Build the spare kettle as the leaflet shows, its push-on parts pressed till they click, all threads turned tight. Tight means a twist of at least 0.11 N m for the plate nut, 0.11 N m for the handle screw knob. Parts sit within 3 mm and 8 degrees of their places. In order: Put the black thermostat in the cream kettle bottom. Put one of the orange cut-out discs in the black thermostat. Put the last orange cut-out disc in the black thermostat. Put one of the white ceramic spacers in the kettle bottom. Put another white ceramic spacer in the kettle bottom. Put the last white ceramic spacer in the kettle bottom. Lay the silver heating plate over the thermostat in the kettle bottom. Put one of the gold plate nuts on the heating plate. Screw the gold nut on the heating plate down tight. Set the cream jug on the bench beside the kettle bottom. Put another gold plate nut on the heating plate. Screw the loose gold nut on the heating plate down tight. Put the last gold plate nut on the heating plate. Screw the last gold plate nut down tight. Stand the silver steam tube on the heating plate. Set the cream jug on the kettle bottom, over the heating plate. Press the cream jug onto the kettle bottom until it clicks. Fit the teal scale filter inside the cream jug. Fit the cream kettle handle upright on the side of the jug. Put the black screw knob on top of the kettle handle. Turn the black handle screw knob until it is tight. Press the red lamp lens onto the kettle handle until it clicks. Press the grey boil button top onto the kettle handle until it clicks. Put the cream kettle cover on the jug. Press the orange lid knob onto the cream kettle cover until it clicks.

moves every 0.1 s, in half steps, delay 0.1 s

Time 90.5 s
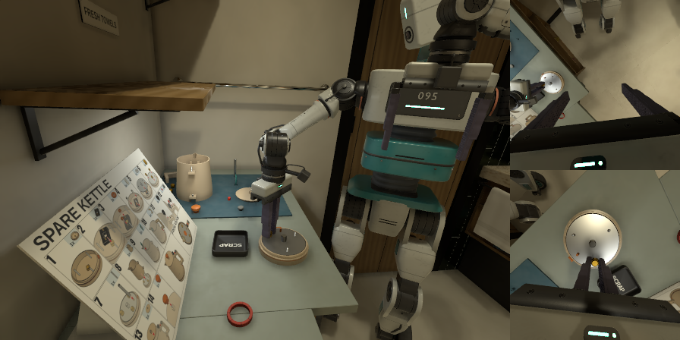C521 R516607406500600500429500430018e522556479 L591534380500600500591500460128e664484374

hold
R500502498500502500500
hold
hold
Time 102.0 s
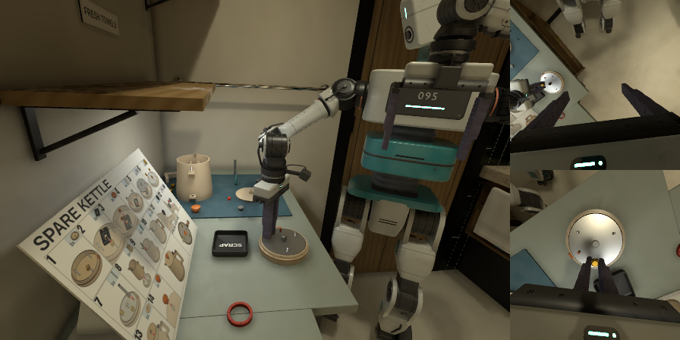C521 R516608406500600500439500420017e521555480 L591534380500600500591500460128e664483374

R500502500500570500500
R500502500500526500500
hold
hold
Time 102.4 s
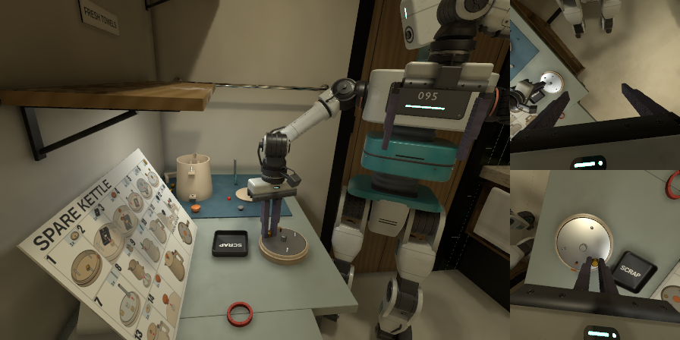C521 R516608407500600500407500463023e523558479 L591534380500600500591500460128e664483374

hold
R500498498500490500500
R500498498500450500500
R500500500500406500500
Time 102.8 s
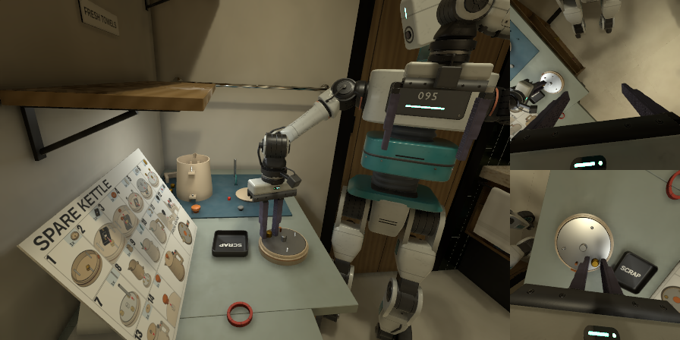C521 R516608406500600500408500460027e523558479 L591534380500600500591500460128e664483374

R500500500500386500500
R500500500500384500500
R500500500500382500500
R500500500500382500500
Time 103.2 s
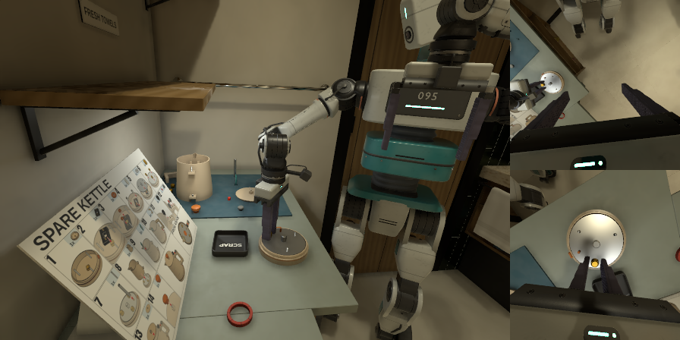C521 R516608406500600500463500407027e519554480 L591534380500600500591500460128e664483374

R500498500500382500500
R502500500500382500500
R500500500500382500500
R500500500502382500500
